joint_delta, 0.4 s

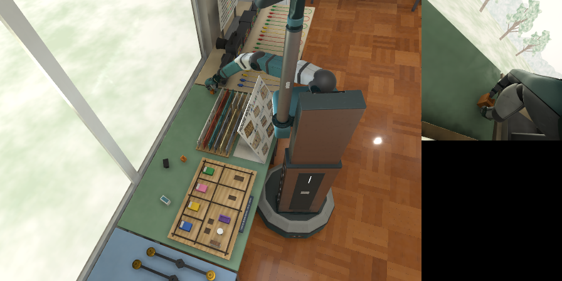R joints -51 90 45 7 -12, 507 574 804, 11 -6 -99, 48 87 0, 14, tips 15 25 123, 16 65 124, 6 43 73. Torso joints 797. Base. Camera -867 316 2203, 56 14 -82, 7 -99 -12

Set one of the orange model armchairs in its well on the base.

R501500501499499499t500502501i500500501m500500498 B500500500
